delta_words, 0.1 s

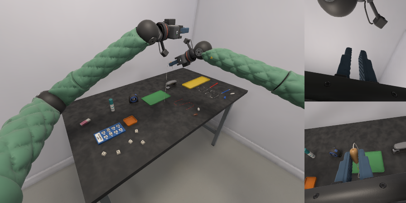R 125 254 800, -62 51 59, 68 0 73, 13. L 148 56 674, 80 0 60, -60 0 80, 16. Camera 1387, 0 56 83, 100 0 0

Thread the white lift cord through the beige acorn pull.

R left 18 down 32 away 14 tipnear 7 tipright 7 close 13 L right 1 tipaway 0
